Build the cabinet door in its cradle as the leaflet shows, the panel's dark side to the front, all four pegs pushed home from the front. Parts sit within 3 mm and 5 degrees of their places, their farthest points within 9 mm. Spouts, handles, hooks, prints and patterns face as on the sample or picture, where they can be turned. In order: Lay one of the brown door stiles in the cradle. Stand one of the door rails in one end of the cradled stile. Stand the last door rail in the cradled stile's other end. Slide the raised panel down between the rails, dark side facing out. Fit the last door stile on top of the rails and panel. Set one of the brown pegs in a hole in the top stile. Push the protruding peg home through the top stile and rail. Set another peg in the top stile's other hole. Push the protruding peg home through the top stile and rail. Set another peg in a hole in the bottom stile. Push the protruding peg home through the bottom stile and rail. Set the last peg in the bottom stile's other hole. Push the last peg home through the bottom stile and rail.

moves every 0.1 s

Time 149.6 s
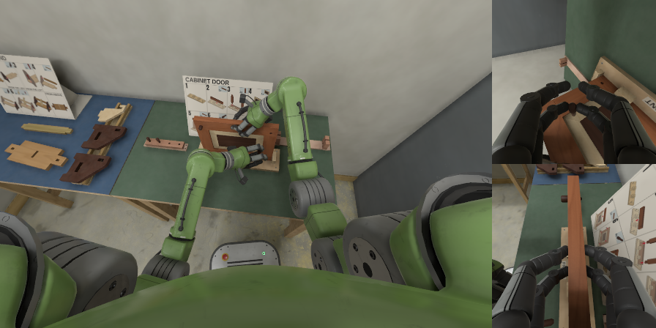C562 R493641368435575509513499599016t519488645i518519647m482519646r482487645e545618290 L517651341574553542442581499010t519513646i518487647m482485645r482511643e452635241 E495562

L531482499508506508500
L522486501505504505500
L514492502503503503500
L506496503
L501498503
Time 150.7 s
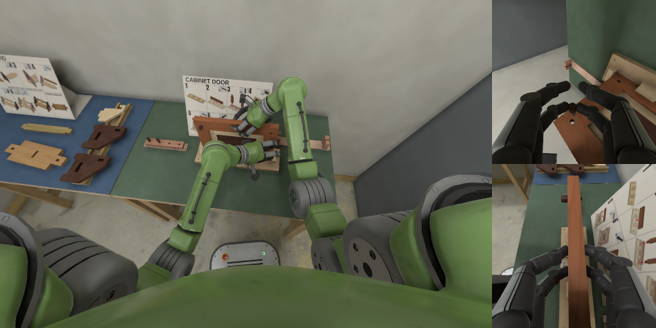C562 R493641368435575509513499599016t519488645i518519647m482519646r482487645e545618290 L526646343572555542436577509010t519513646i518487647m482485645r482511643e454634248 E495562

L497497508
L500499506
L501499505
L501500506
L501499507
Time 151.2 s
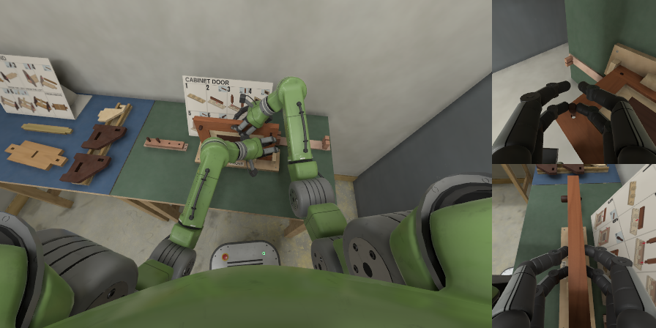C562 R493641368435575509513499599016t518488645i518519647m482519646r482487645e545618289 L525645347573553543436576513010t519513646i518487647m482485645r482511643e455634250 E495562

L501499508
hold
hold
hold
Lm500496500r500506499
Lm500493500
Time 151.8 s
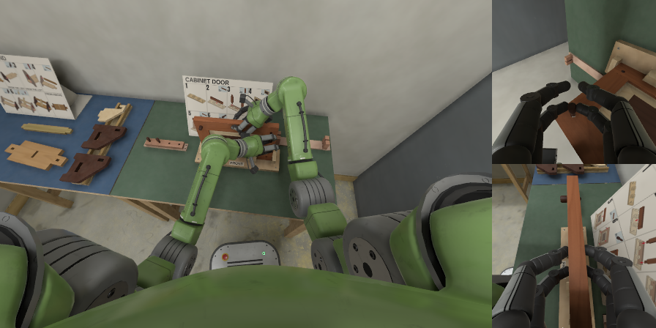C562 R493641368435576509513499599016t518488645i518520647m482519647r482487645e545618289 L525645349573553543436576513010t519513646i518487647m482485645r482510643e455633252 E495562

Lm500493499r500506499
Lm500496500r500509501
Lm500501501r500505503
Lm500503501r500500502
Lm500503501r500497502
